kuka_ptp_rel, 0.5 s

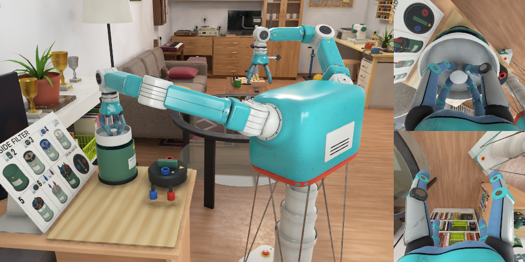R joints 127 66 -96 101 -55 90 147, 427 -208 320, 0 0 -100, 0 100 0, 126, tips 0 -73 123, 72 0 123, 0 72 123, -72 0 123. L joints 101 79 -100 63 -69 88 -48, 524 537 208, 0 0 -100, 64 -77 0, 25, tips 0 16 122, 18 0 122, 0 -22 122, -20 0 122. Torso joints 342. Base. Camera -588 1041 685, 71 -59 -38, -64 -77 0

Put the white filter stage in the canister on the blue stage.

L: PTP_REL {A1 -1.08, A2 -0.28, A3 0.03, A4 0.23, A5 0.01, A6 -1.17, A7 0.17}
L: GRIP(9.6)
L: SET_index({index_x -0.1, index_y -1.0, index_z -1.1})
L: SET_middle({middle_x 0.0, middle_y 0.1, middle_z -1.1})
L: SET_ring({ring_x -0.6, ring_y -1.0, ring_z -0.1})
